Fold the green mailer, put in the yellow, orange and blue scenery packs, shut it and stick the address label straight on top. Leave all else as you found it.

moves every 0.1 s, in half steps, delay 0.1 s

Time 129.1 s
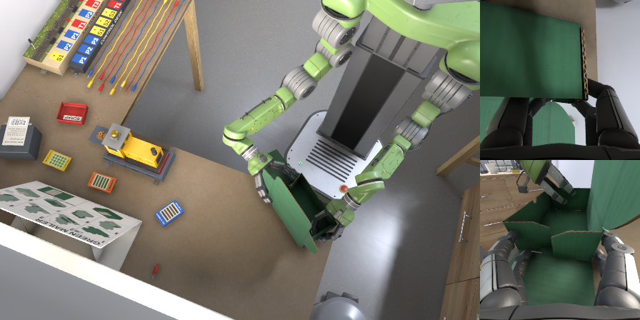C567 R543857372567527431428500430124t518426646i518566649m482565648r482440650e560828463 L573852330446567449569500428003t518513644i518494641m482489643r482508642e655833417

R481482530510500511500i500502499m500502499r500493498
R478472546519500517500t500495499i500506498m500508498r500491497
R482470549519500519500i500508498m500509498r500491498
R490482531513500512500t500494499i500508498m500509498r500491498
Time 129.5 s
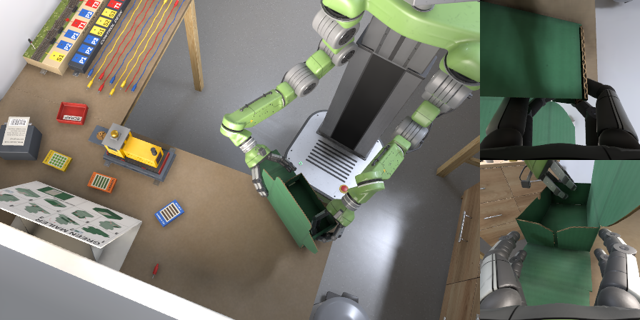C567 R539853379564539433428500431126t518427646i518571647m482570647r482430647e561826465 L573852330446567449569500428003t518513644i518494641m482489643r482508642e655833417

hold
Ri500502499r500498499
R501500497500500500500 L501500497500500500500
R502500499
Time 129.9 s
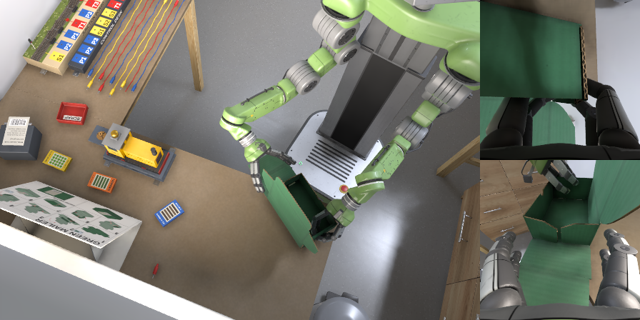C567 R538852382562544435428500431126t518423645i518577646m482577645r482423645e562824467 L573852330446567449569500428003t518512644i518494641m482489643r482508642e655833417

hold
L503502501
hold
hold
L503512503501498497500
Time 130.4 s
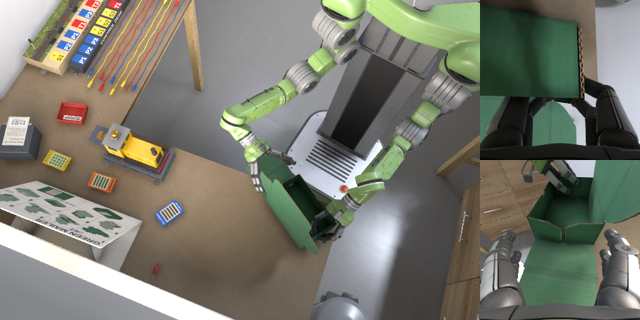C567 R538852382562544435428500431126t518423646i518577645m482577645r482423645e562824467 L573852329446566449569500427003t519512644i518493641m482489643r482508642e655833417

R500498500500498500500 L506520504503498497500
L506524504
hold
R500502500 Lt500479489i500525485
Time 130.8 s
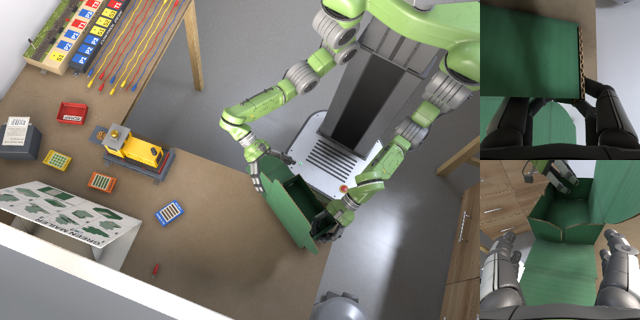C567 R538851382563544435428500430126t518423646i518577645m482577645r482423645e561824467 L573852329446567448569500428003t518512644i518493641m482489643r482508642e655833417

hold
R498500501499500503500t500505501i500497501m500495501r500502501
R482496515493492515500t500511501i500492501m500490501r500508501
R460492529487484528500t500513501i500488501m500488501r500512501
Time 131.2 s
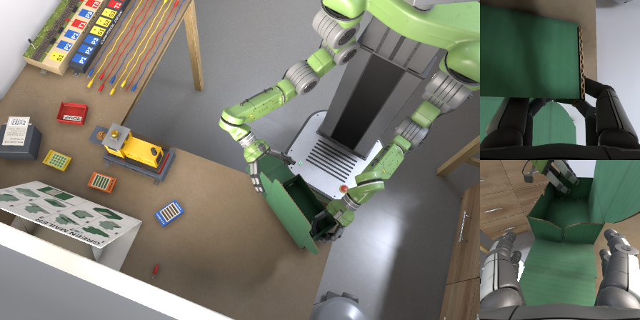C567 R537852382562544435428499430126t518424646i518576645m482576646r482423645e561824466 L573852329446567448569500428003t518512644i518494641m482489643r482508642e655833417

R446490539482480538500t500511500i500489501m500488500r500511501
R442492540481478541500t500508500i500488500m500488500r500511500
R445492541481478541500t500505500i500488500m500489500r500512500
R445490541483478540500t500504500i500489500m500488500r500512500
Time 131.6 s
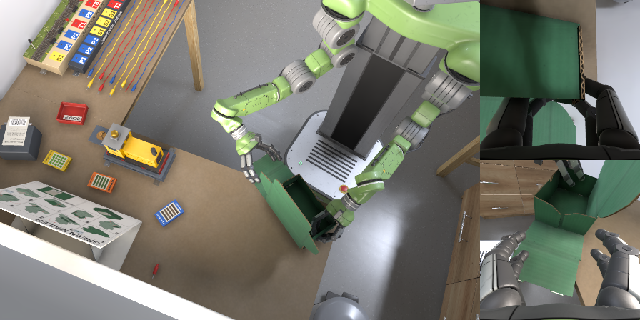C567 R529851388560550437438479424109t518439647i518564647m482561647r482436647e557823466 L573852329446567448569500428003t518512644i518494641m482489643r482508642e655833417

R447492540483478540500t500504500i500490500m500495500r500511500
R450492539480478539500t500506500i500495500m500495500r500505500
R461498540479478537500t500508500i500496500m500497500r500504500
R474504541477476536500t500499500i500496500m500495500r500505500
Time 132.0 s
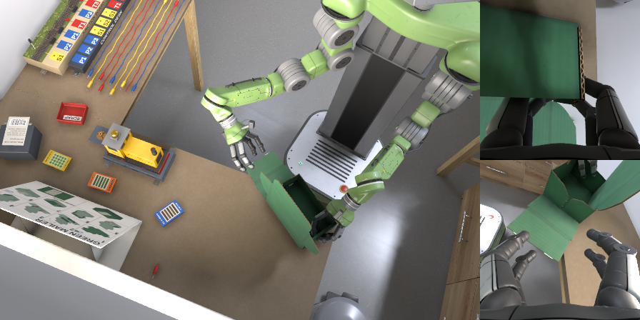C567 R517849397554558439460453421089t518445647i518550647m482550647r482450647e552821467 L573852329446567448569500428003t518512644i518494641m482489643r482508642e655833417

R491512539474474533500t500509500i500480499m500481499r500520499
R502518540472474529500t500502500i500499500m500499500r500501500
R507520538470474530500t500503499r500495500
R509520537470474530500i500509500m500509500
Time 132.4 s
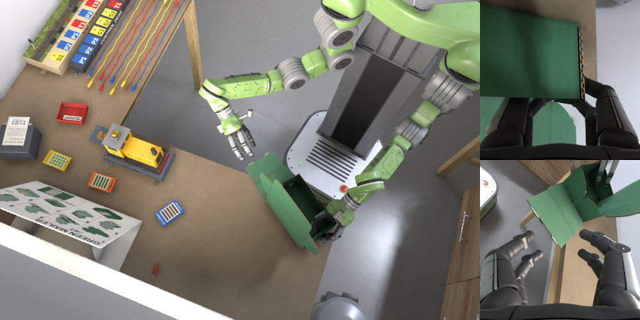C567 R513851406550559437491431428069t518453647i518538647m482538646r482462646e553824470 L573852329446567448569500428003t518512644i518494641m482489643r482508642e655833417

R509522537470474528500
R508526535472476527500
R510546522476480521500
R515566505481486513500
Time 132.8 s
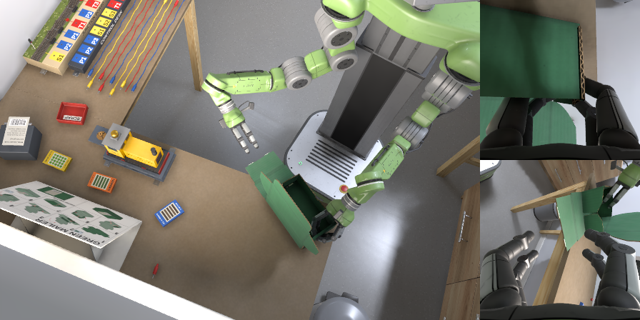C567 R514855413550556434515419443078t518453646i518546647m482547647r482454647e557828474 L573852329446567448569500428003t518512644i518494641m482489643r482508642e655833417

R515572495487492505500
R511562490491496499500
R510556488494498494500
R512552485495500491500
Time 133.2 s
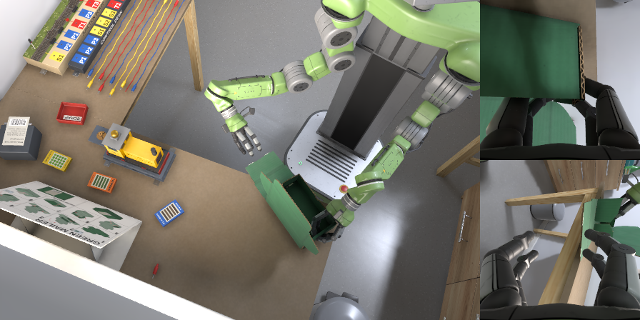C567 R517869414552550431526414457078t518453646i518547647m482547647r482453646e559835474 L573852329446567448569500428003t518512644i518494641m482489643r482508642e655833417

R519534476497498491500
R526512465498496488500
R524484466501496491500
R518462474502498495500
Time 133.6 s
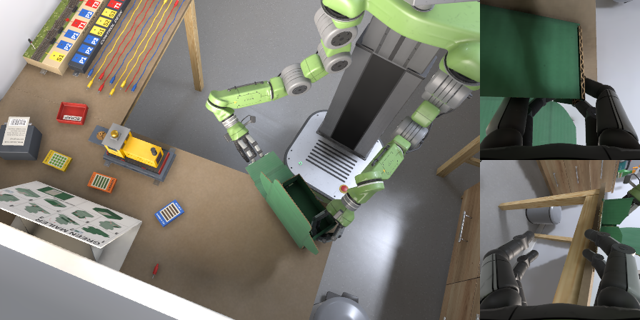C567 R519876410556545431522411460078t518453646i518547647m482547647r482453646e558838473 L573852329446567448569500428003t518512644i518494641m482489643r482508642e655833417

R512448481
R513446483
R512444481503498501500
R512446481505498502500i500501500
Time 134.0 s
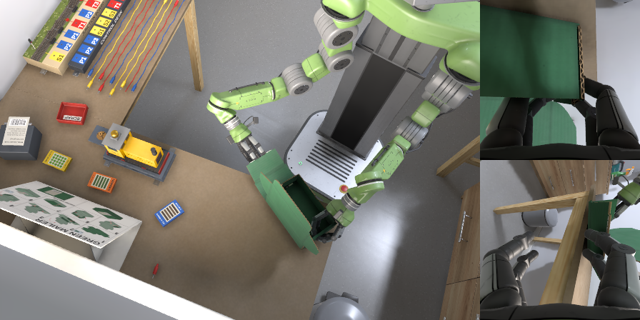C567 R523867405559543432519411459078t518453646i518546647m482547646r482453646e559836472 L573852329446567448569500428003t518512644i518494641m482489643r482508642e655833417

R513448476506500504500
R513450470506500504500
R513454466506500504500i500502500
R513456466506502506500
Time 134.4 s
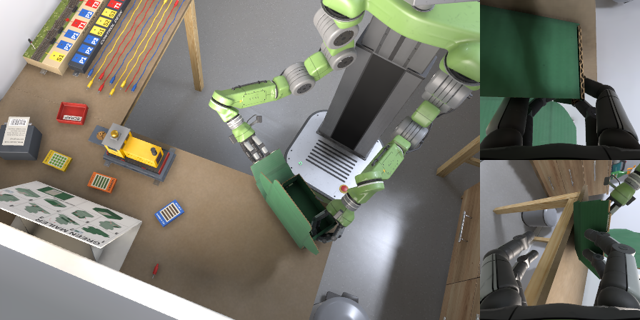C567 R525857400558548434522413456077t518453646i518546647m482547647r482453646e560833471 L573852329446567448569500428003t518512644i518494641m482489643r482508642e655833417

R514456463507506508500
R512458464508506510500
R510472475505506509500
R505488490i500502500
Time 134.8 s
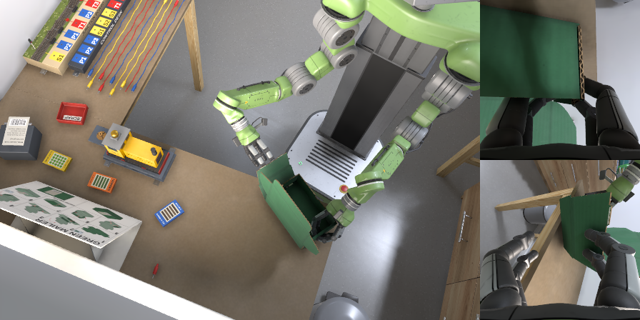C567 R528848393553554435525416451078t518453646i518547647m482547647r482453646e560831469 L573852329446567448569500428003t518512644i518494641m482489643r482508642e655833417

hold
hold
hold
hold
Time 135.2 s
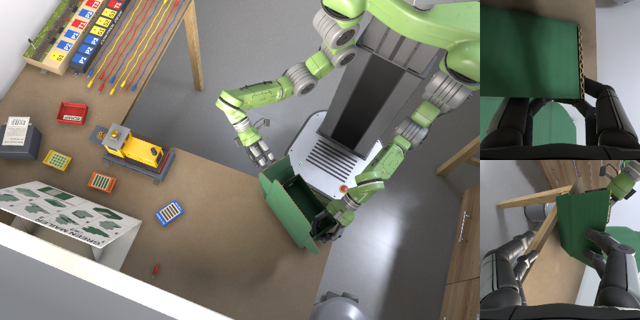C567 R528847391551556435526417450078t518453646i518547647m482547646r482453646e561830469 L573852329446567448569500428003t518512644i518494641m482489643r482508642e655833417

R501500497
Ri500503500
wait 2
R506488481502506510500
R511478460503512520500
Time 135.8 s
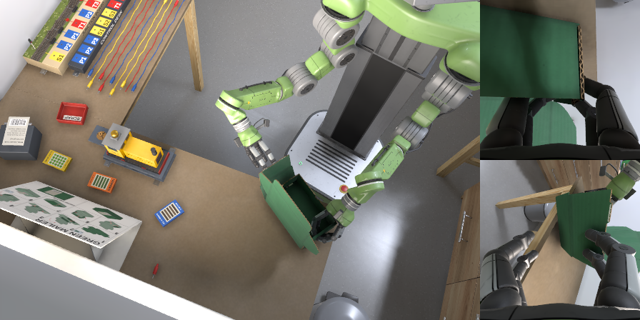C567 R528847391551556435526417450078t518453646i518547647m482547646r482453646e561830469 L573852329446567448569500428003t518512644i518494641m482489643r482508642e655833417

R518476449501518525500
R522482448497520527500
R524488449495520527500
R523492447494520525500i500501500
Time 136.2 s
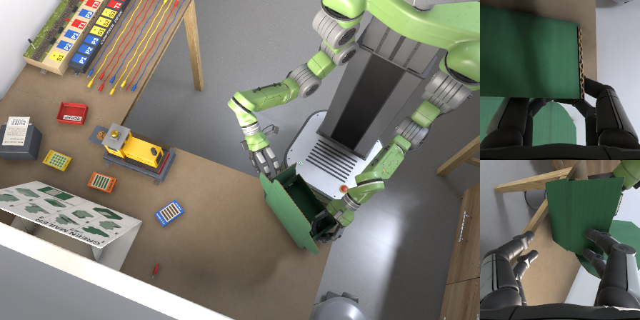C567 R530843382535563430533422447079t518453646i518548647m482547646r482453646e566833469 L573852329446567448569500428003t518512644i518494641m482489643r482508642e655833417

R524504449495520523500
R523514451497518520500
R523528458497514516500
R521536465498510511500
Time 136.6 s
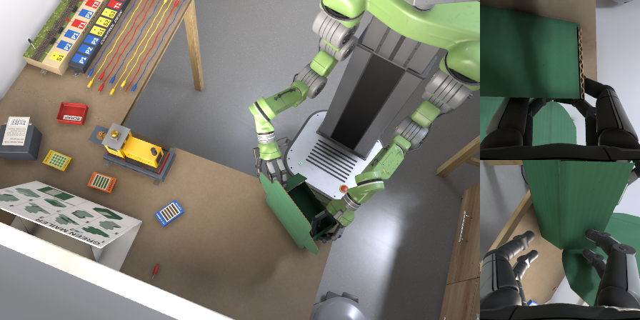C567 R534843373516565425538426444078t518453646i518547646m482547646r482453646e571836470 L573852329446567448569500428003t518512644i518494641m482489643r482508642e655833417

R514526480498506507500i500501500
R506512494
Ri500499500
Ri500498500
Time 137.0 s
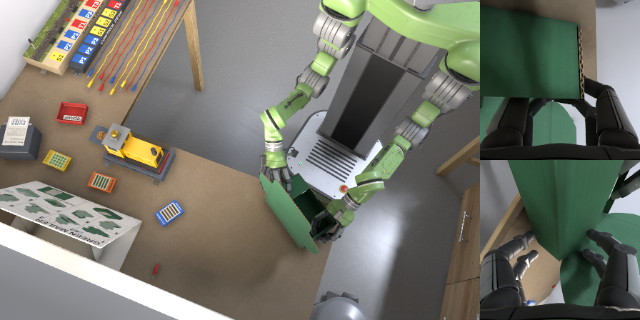C567 R537848367507564424540428443081t518453646i518549646m482547646r482453646e574839471 L573852329446567448569500428003t518512644i518494641m482489643r482508642e655833417

R502500499501502502500t500503500i500499500m500497500r500503500
R507500495502506506500t500505500m500495500r500505500 L505520502
R512500493503510509500m500495500r500505500 L503520501
R512500493503512514500t500505500m500495500r500505500 L503518501
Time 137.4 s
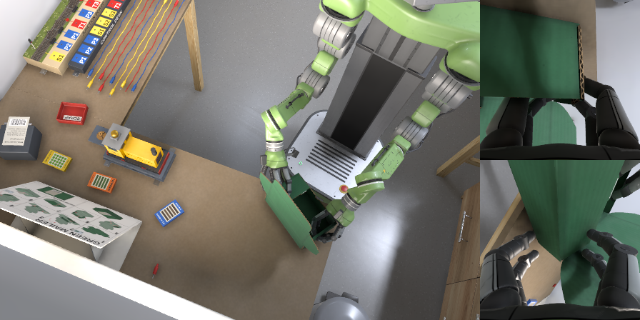C567 R537848367505564424540429442078t518455646i518550646m482545646r482455646e575839472 L573852329446567448569500428003t518512644i518493641m482489643r482508642e655833417

R509502495502512516500t500505500m500495500r500505500 L500516500
R506504498504510516500t500505500m500495500r500505500 L499514498
R504504499506510517500t500499500m500495500r500505500 L499512498
R504504499507510519500m500495500r500505500
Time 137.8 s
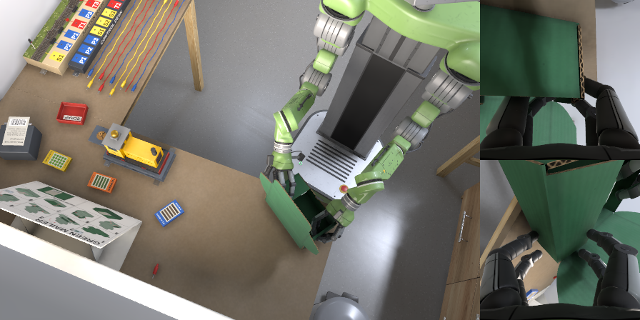C567 R539848366492566425542434438073t518460646i518550646m482539646r482461646e577839474 L573852329447567449569500428003t518512644i518493641m482489643r482508642e655833417

R505504496509508520500m500495500r500505500
R505506496512508521500m500495500r500505500
R505508496513508523500m500495500r500505500
R504510499516508526500m500495500r500505500
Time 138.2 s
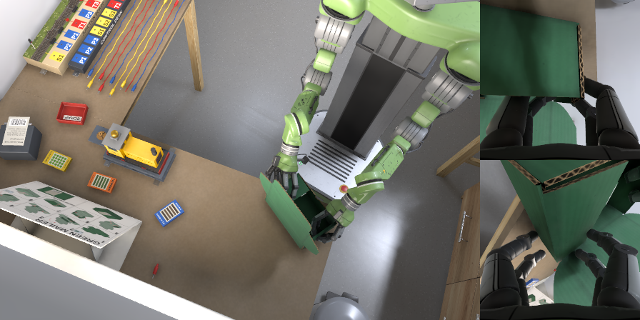C567 R539849366481568429546442432075t518459646i518550646m482534647r482466647e578840474 L573852329447567449569500428003t519512644i518493641m482489643r482508642e655833417

R504510499516508528500m500495500r500505500
R504510499519506529500m500495500r500505500
R504512499521506529500m500495500r500505500
R502510499521504529500m500495500r500505500
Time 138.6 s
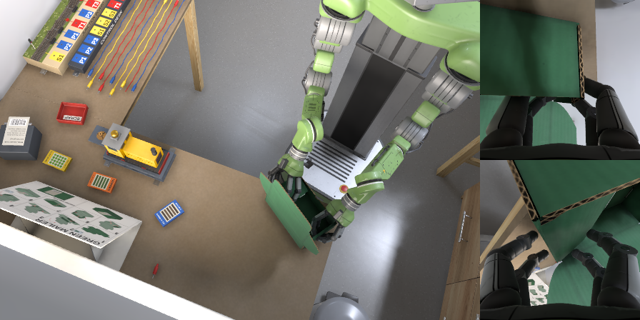C567 R539851366462570439552462423075t518458646i518550646m482527647r482473647e578840472 L573852329447567449569500428003t519512644i518493641m482489643r482508642e655833417

R502512499520502527500m500495500r500505500
R501514502519502523500m500495500r500505500
R499516503518502519500m500500499r500505500
R498516505516502515500m500501500r500505500
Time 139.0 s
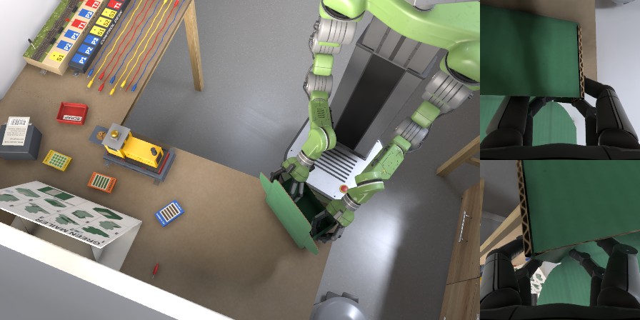C567 R540852367448569450555483418075t518458646i518549646m482523647r482479647e579839468 L573852329447567449569500428003t519512644i518493641m482489643r482508642e655833417

R496514506516500514500r500505500
R496512506514500510500t500506500i500490500m500492498r500507497
R496510506511500507500t500507500i500489500m500490497r500507497
R496508506
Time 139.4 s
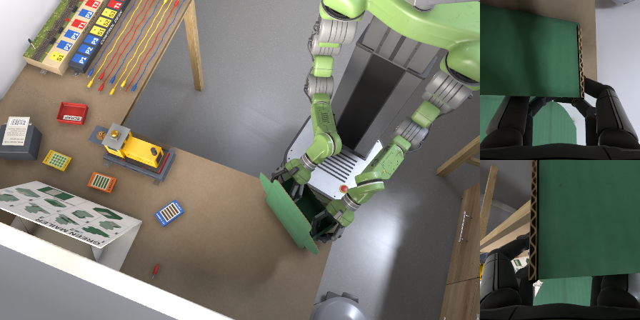C567 R539854368441568456556495417074t518458646i518549646m482525647r482483647e579839466 L573852329447567449569500428003t519512644i518493641m482489643r482508642e655833417

R496504506503500501500t500504499i500494500m500490497r500506498
Ri500494500m500489497r500506498
R497502503t500508499i500489499m500483496r500511497
Rt500508499i500489498m500482495r500512496
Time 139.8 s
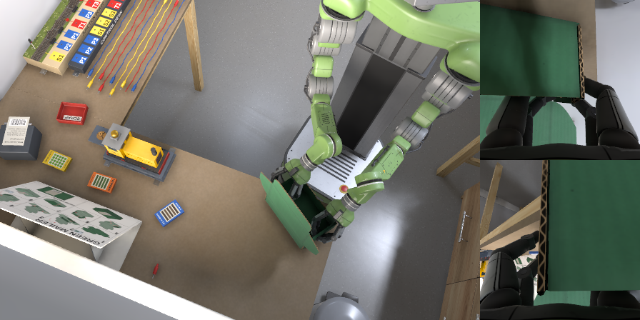C567 R538855369439568459556500417055t518467645i518538646m482522646r482488644e579839466 L573852329447567449569500428003t519512644i518493641m482489643r482508642e655833417

Rt500507499i500490498m500482495r500513496
Rt500504499i500494499m500483494r500513495
Rt500503499i500494499m500482493r500514494
Rt500503500i500493499m500481493r500516494 L500512500
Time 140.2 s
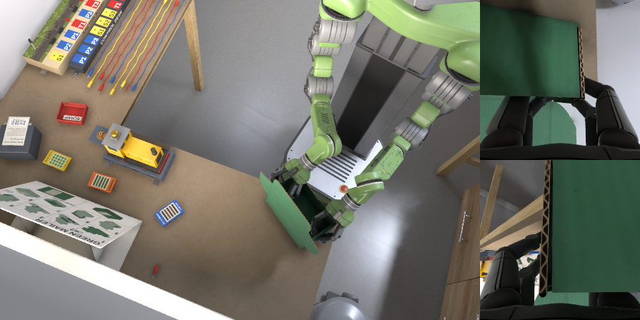C567 R538855369439568459556500417037t518475644i518528645m482518646r482489645e579839466 L573852329447567449569500428003t519512644i518493641m482489643r482508642e655833416

Rt500503500i500492499m500480492r500517493
Rt500503499i500491498m500479491r500518492
Rt500503499i500490498m500478491r500520491
Rt500503499i500489497m500477490r500521490
Rt500503499i500488496m500476489r500522489
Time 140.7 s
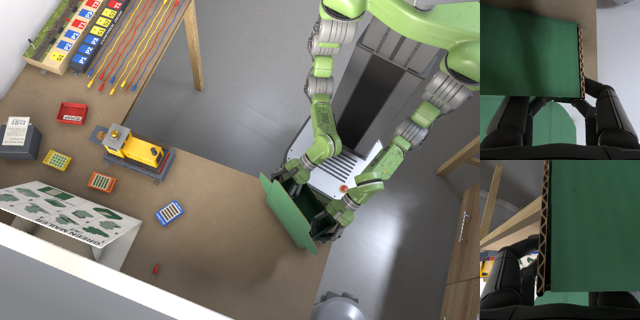C567 R538855369439568459556500417031t518479643i518527645m482517646r482489645e579839466 L573852329447567449569500428003t519512644i518494641m482489643r482508642e654833416

Rt500503499i500487496m500475488r500523488
Rt500503499i500486496m500474488r500524488
Rt500503499i500485495m500473486r500526486
Rt500503499i500484495m500472486r500527486
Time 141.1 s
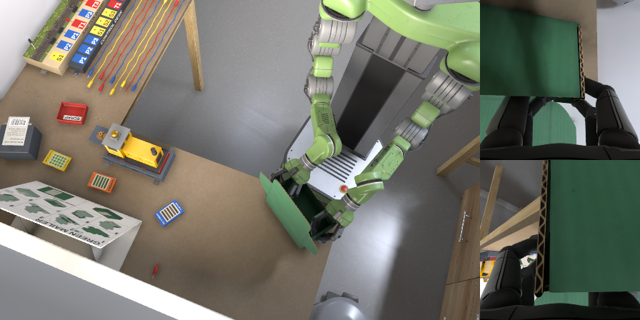C567 R538855369439568459555499417026t518483642i518525645m482516646r482489645e579839466 L573852329446567449569500428003t519512644i518493641m482489643r482508642e654833416

Ri500484494m500471485r500528484
Rt500502499i500484494m500471485r500529484
Rt500502499i500486495m500471484r500529483
Rt500503499i500488496m500472484r500530483
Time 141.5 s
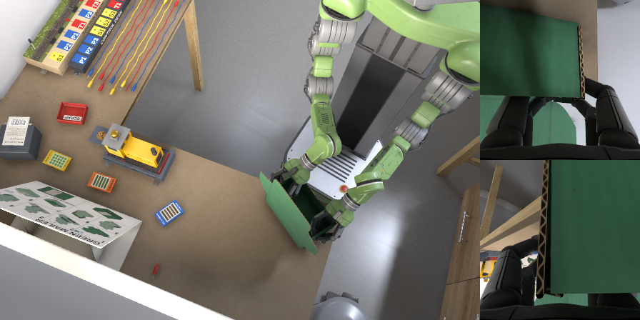C567 R538855369439568459555500417015t518486641i518517642m482513645r482490645e579839466 L573852329446567449569500428003t519512644i518494641m482489643r482508642e654833416

Rt500503499m500473484r500529483
Rt500503499i500493497m500472483r500530482
R502500499i500492497m500471482r500531481
R502500499497498497500t500503499i500491496m500470481r500532480
R501500502492498495500t500504498i500490495m500469480r500533478
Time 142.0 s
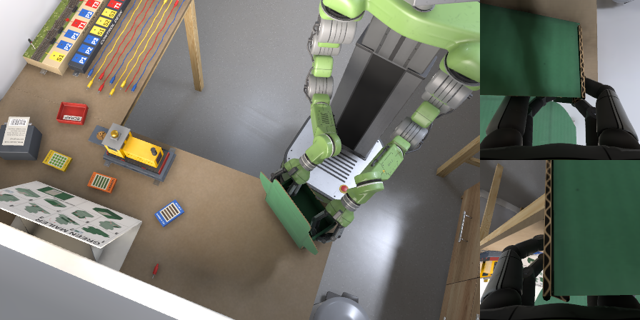C567 R538855369439568459555500417006t518489640i518511641m482510644r482491644e579839466 L573852329447567449569500428003t519512644i518494641m482489643r482508642e654833416

R501500502488500491500
R501500502488500491500r500533479
R501500502488500491500i500491496
R499500503488500491500r500532480
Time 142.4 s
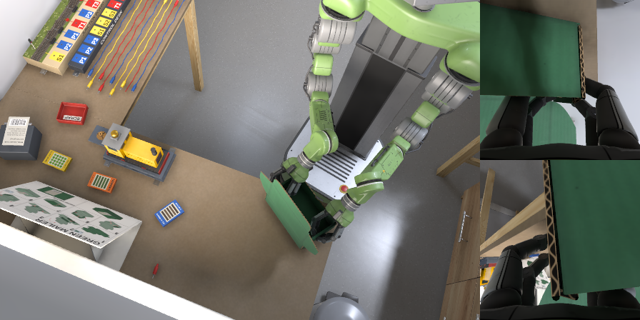C567 R538855369442568455555491417005t518489640i518510640m482511644r482492643e579840469 L573852329447567449569500428003t519512644i518494641m482489643r482508642e654833416

R499500503487500492500m500468479r500531480
R499500503487500492500i500492496
R499500503492500495500m500466478r500530481
Rr500529482
